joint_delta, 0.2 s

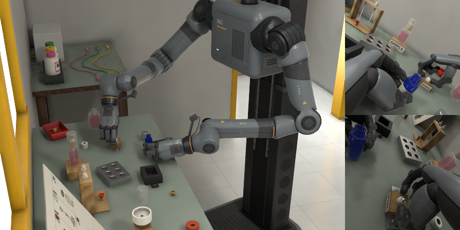R joints 26 32 -35 97 51 -63 -15, 581 -94 20, -1 -1 -100, 58 82 -2, 11, tips 18 27 107, 26 65 108, 6 44 75, -13 40 67. L joints -14 20 -32 111 26 -14 61, 490 25 35, 24 -91 -33, -97 -25 -1, 19, tips 16 -25 123, 25 -61 125, 6 -61 124, -14 -43 56. Torso joints 667. Base. Camera 1179 1387 884, -45 -78 -43, -86 50 -1

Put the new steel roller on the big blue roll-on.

R501499499498500499501493t500505501i500496501m500501500r500500500 L501500500497501499500485t507455479i498529486m500520490r500500500 B500500500
